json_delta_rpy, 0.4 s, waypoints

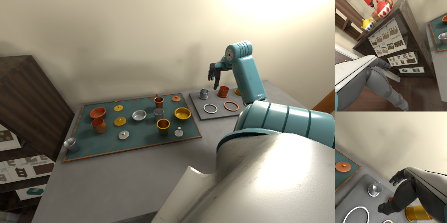R 313 -678 950, 0 -1 -100, 66 -75 1, 70, tips 15 4 125, 21 88 126, 4 89 125. L 516 257 1015, 0 0 -100, -100 0 0, 96, tips 15 12 123, 21 -106 124, 4 -106 125. Base. Head -52 45. Camera 132 -64 1329, 44 -55 -71, -79 -62 0

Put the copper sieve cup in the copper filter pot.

{"right": {"position": {"x": 80.2, "y": 130.1, "z": -9.1}, "rotation": {"roll": 0.7, "pitch": -0.3, "yaw": 14.6}, "grip": 0.73, "thumb": {"thumb_x": -0.1, "thumb_y": 0.2, "thumb_z": 0.0}, "index": {"index_x": 0.0, "index_y": 0.2, "index_z": 0.0}, "middle": {"middle_x": 0.0, "middle_y": 0.2, "middle_z": 0.0}}, "left": {"position": {"x": 0.1, "y": 0.0, "z": -0.2}, "rotation": {"roll": -0.1, "pitch": 0.0, "yaw": 0.0}}, "head": {"pan": 0.1, "tilt": 0.0}}
